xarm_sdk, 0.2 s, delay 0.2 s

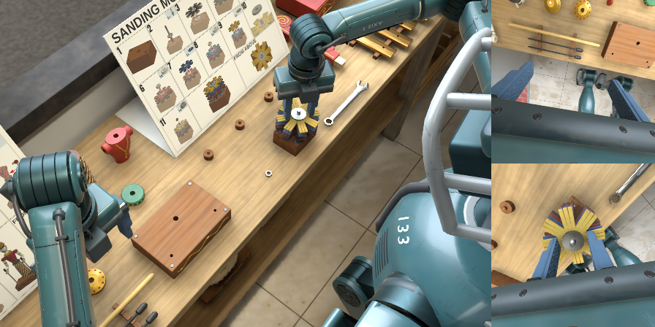R 442 -190 96, 0 0 -100, -62 -78 0, 40. L 442 332 254, 0 0 -100, 0 -100 0, 110. Base. Camera 93 438 952, 34 -44 -83, -77 -63 2
right.set_servo_cartesian([442.4, -189.6, 96.3, 179.7, 0.0, -38.6])
right.set_gripper_position(313)
left.set_servo_cartesian([441.7, 332.0, 253.6, -180.0, 0.0, 0.0])
left.set_gripper_position(850)
base.move(0.0, 0.0, 0.0)

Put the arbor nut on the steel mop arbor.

right.set_servo_cartesian([441.0, -181.5, 116.2, 179.7, 0.1, -40.1])
right.set_gripper_position(197)
base.move(-0.2, 0.0, 0.0)
